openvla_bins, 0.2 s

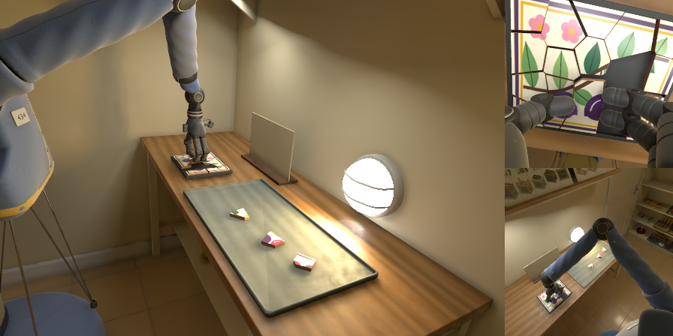R -241 -38 1339, -7 93 37, 56 34 -75, 31, tips 0 -28 159, 15 25 160, -15 25 160. Base. Camera 519, 7 -93 -37

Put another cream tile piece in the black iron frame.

128 131 129 128 128 128 27 128 128 128 128 128 128 128 128 128 128 128 128
